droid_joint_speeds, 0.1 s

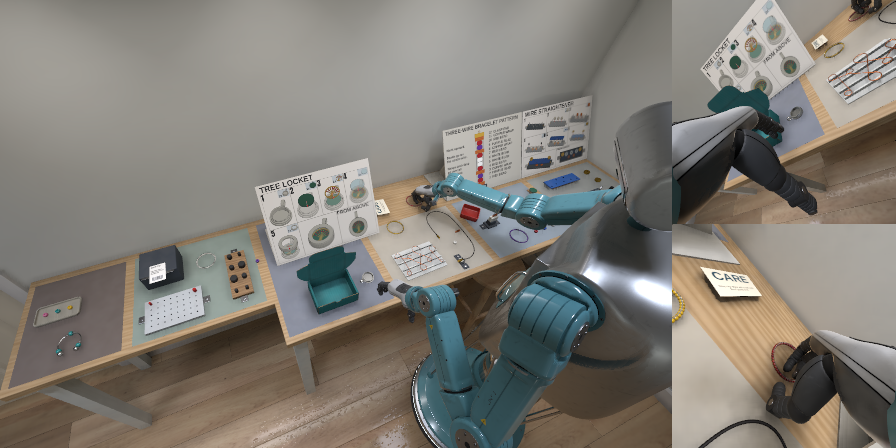R joints 42 8 -25 55 6 -53 25, 627 -204 -2, 0 0 -100, 100 -8 0, 11, tips 18 28 107, 17 65 108, 6 43 75. L joints -15 25 -4 144 10 -84 22, 324 252 104, -1 0 -100, -100 0 1, 96, tips 15 12 123, 21 -106 124, 4 -106 125. Torso joints 361. Base. Camera 83 666 966, 53 -40 -75, -60 -80 0

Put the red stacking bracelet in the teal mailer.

[0.01, -0.01, 0.00, -0.04, 0.00, 0.03, 0.00, 0.88, 0.000, 0.000, 0.000, 0.000, 0.000, 0.000, 0.000, 0.000, 0.000, 0.00, 0.00, 0.00, 0.00, 0.00, 0.00, 0.00, 0.00, 0.000, 0.000, 0.000, 0.000, 0.000, 0.000, 0.000, 0.000, 0.000, 0.000, 0.000, 0.000, 0.00]
